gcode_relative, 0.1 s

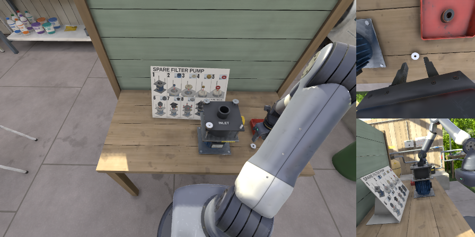R 422 -232 88, -1 1 -100, 26 -97 -1, 44. Base. Camera 14 155 800, 59 2 -81, 4 -100 0

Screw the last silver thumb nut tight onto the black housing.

G91 G1 X-0.3 Y0.0 Z-2.8
